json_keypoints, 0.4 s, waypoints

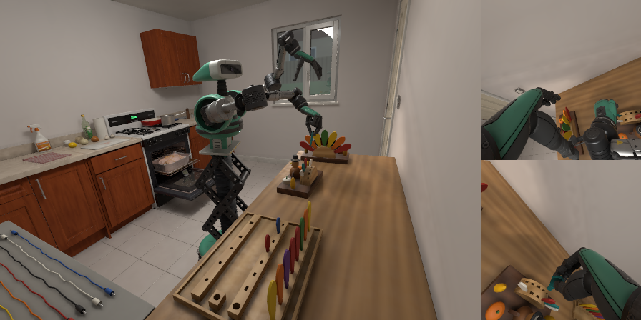R 522 -140 1129, -6 -30 -95, 95 -30 4, 0, tips 15 38 124, 23 53 126, 4 53 125, -10 43 56, -22 41 51. L 491 -40 1394, 0 0 -100, -100 0 0, 96, tips 15 12 123, 21 -106 124, 4 -106 125, -13 -107 122, -28 -104 102. Base. Camera 452 -1299 1402, -25 91 -33, 97 24 -8
{"right": {"points": [528.6, -104.1, 1243.6, 512.2, -137.1, 1129.0, 531.4, -143.1, 1129.8], "thumb": [14.6, 37.8, 124.0], "index": [22.8, 53.0, 126.0], "middle": [3.8, 53.0, 124.9], "ring": [-9.7, 42.8, 55.8], "little": [-22.0, 41.4, 50.7]}, "left": {"points": [491.2, -39.7, 1514.2, 432.9, -40.0, 1394.4, 548.9, -39.9, 1394.1], "thumb": [15.1, 12.0, 123.1], "index": [21.1, -105.7, 124.2], "middle": [4.0, -106.2, 125.3], "ring": [-12.5, -106.9, 121.6], "little": [-28.1, -104.4, 102.2]}, "base": [0.0, 0.0, 0.000]}

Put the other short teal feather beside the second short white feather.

{"right": {"points": [530.3, -87.1, 1196.4, 513.4, -124.3, 1083.1, 532.5, -130.3, 1084.0], "thumb": [18.2, 61.9, 113.3], "index": [19.9, 37.7, 119.4], "middle": [5.1, 41.5, 118.7], "ring": [-9.8, 43.0, 55.8], "little": [-21.4, 41.0, 51.5]}, "left": {"points": [490.8, -39.9, 1514.1, 432.5, -40.3, 1394.2, 548.5, -40.3, 1393.9]}}
